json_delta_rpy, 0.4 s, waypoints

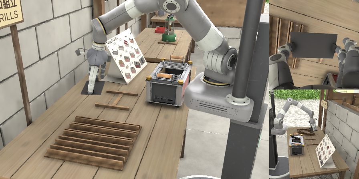R 604 200 184, 18 7 -98, 46 -89 2, 137, tips 0 -82 177, 30 95 176, 0 78 180, -30 95 176. Base. Camera -190 1216 724, 44 -80 -41, -87 -49 1

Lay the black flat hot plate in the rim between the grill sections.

{"arm": {"position": {"x": -53.6, "y": -100.1, "z": 23.2}, "rotation": {"roll": 1.1, "pitch": -0.3, "yaw": 25.1}, "grip": 0.80, "thumb": {"thumb_x": 0.0, "thumb_y": 32.9, "thumb_z": 3.1}, "index": {"index_x": 0.0, "index_y": -0.1, "index_z": 0.1}, "middle": {"middle_x": 0.0, "middle_y": -50.4, "middle_z": 0.5}, "ring": {"ring_x": 0.0, "ring_y": 0.8, "ring_z": -0.4}}}
